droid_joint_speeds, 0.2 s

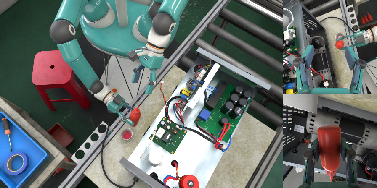R joints -21 74 95 126 54 -14, 525 237 864, 31 94 -18, -92 24 -30, 42. L joints -2 -11 130 -35 20 165, 457 251 1103, 69 -8 -72, -46 -81 -36, 70. Torso joints 534. Camera 777 377 1876, -35 -14 -93, -35 94 -1

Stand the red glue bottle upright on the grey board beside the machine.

[-0.08, 0.16, 0.16, 0.09, 0.21, 0.50, 0.58, -0.01, 0.00, 0.00, -0.01, 0.00, 0.01, 0.27, 0.000]
